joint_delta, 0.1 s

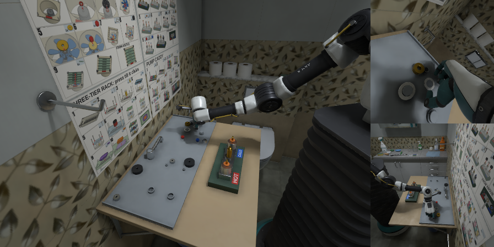R joints 27 26 42 -15 -73 97, 416 -591 15, 0 0 -100, -26 -97 0, 29, tips 16 16 107, 16 78 108, 6 44 74, -10 40 67, -22 39 60. Torso joints 412. Base. Camera 623 308 638, -13 -83 -55, -98 18 -3

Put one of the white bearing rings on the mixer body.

R499498492498508504499t500500500i500500500m500500499r500500500l500500500
